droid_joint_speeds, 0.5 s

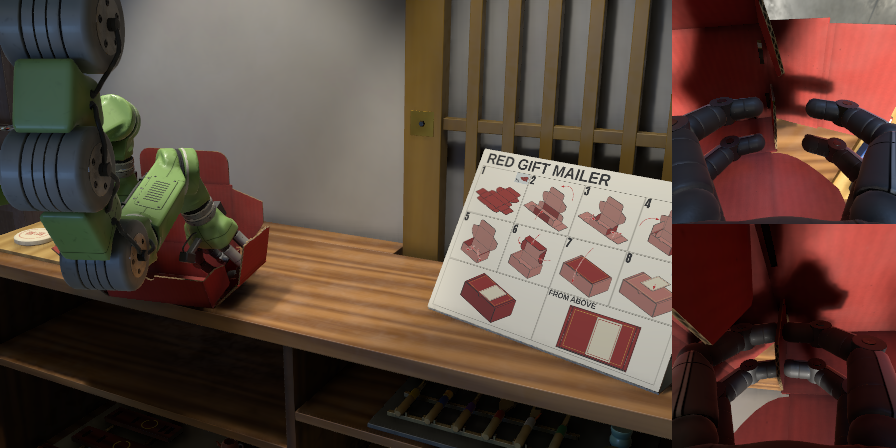R joints -21 -18 41 81 14 -93 -46, 527 -85 33, 48 -6 -88, -6 99 -10, 0, tips 18 -9 130, 18 6 129, -18 6 129, -18 -9 129. L joints -18 -23 63 70 40 -135 -19, 457 123 81, 11 16 -98, -11 98 15, 33, tips 18 25 131, 18 -25 130, -18 -25 130, -18 25 131. Torso joints 752. Base. Camera -592 -930 572, 83 46 -31, 48 -88 -2

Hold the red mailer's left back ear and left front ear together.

[0.00, 0.00, 0.00, 0.00, 0.00, 0.00, 0.00, 1.00, 0.000, -0.007, 0.003, 0.000, 0.010, 0.006, 0.000, 0.010, 0.008, 0.000, -0.008, 0.006, -0.02, 0.03, -0.23, -0.01, -0.20, 0.31, -0.08, 0.79, 0.000, -0.001, 0.001, 0.000, 0.005, 0.000, 0.000, 0.006, 0.000, 0.000, -0.005, 0.000, 0.000, 0.000, 0.000, 0.000]
